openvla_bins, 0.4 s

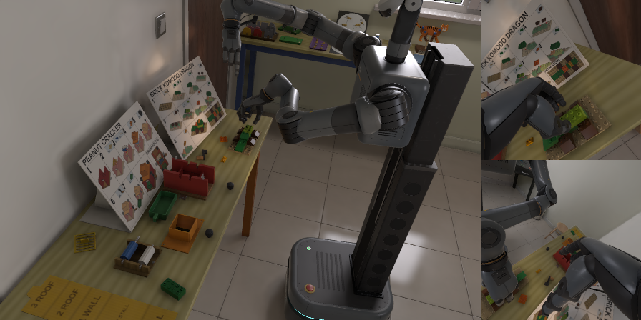R -26 -357 1562, -8 81 59, 1 59 -81, 70, tips 17 -12 122, 29 104 124, 6 44 76, -13 40 67. L 41 -170 1746, -9 83 55, 95 24 -21, 29, tips 17 -24 123, 26 -70 125, 6 -70 124, -13 -40 66. Camera 977, 7 -81 -59

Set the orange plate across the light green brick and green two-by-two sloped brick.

128 128 128 128 128 128 189 128 128 128 128 128 128 128 128 127 128 128 128 129 119 121 128 128 128 79 128 128 128 128 128 128 128 128 128 128 128 128
